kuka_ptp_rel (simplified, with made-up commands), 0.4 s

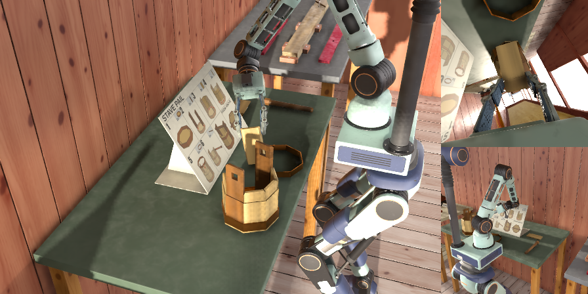R joints 17 26 24 122 53 68 -131, 341 251 1000, -32 81 -48, -95 -28 17, 57. Torso joints 320. Base. Camera -81 1519 1856, 31 -76 -57, -93 -36 -3

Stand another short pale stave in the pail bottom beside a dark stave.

PTP_REL {A1 -5.11, A2 8.99, A3 4.11, A4 -7.45, A5 -1.35, A6 -1.20, A7 -7.12}
GRIP(47.8)
